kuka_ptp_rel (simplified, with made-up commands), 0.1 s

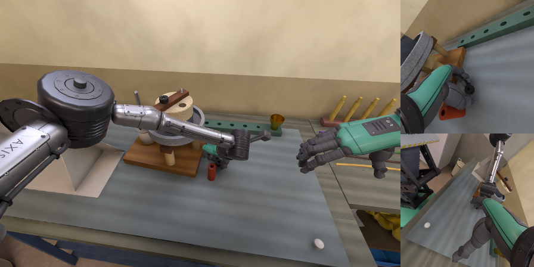R joints 79 81 -71 115 121 -74 -60, 384 -245 216, 0 0 -100, -1 100 0, 96, tips 15 -27 114, 21 120 115, 4 120 116, -13 121 113, -28 117 92. L joints 93 8 -118 83 55 -78 120, 528 7 27, 0 0 -100, -85 -53 0, 31, tips 15 -24 124, 24 -70 125, 6 -69 125, -10 -40 66, -21 -39 60. Torso joints 280. Base. Head 8 38. Camera 124 12 539, 72 11 -68, 14 -99 -1

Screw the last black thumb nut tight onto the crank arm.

L: PTP_REL {A1 -0.02, A2 0.06, A3 -0.02, A4 0.05, A5 -0.04, A6 0.02, A7 0.02}
L: GRIP(25.3)
L: SET_thumb({thumb_x 0.1, thumb_y -1.7, thumb_z 0.0})
L: SET_index({index_x 0.0, index_y 1.3, index_z 0.0})
L: SET_middle({middle_x 0.0, middle_y 1.8, middle_z 0.0})
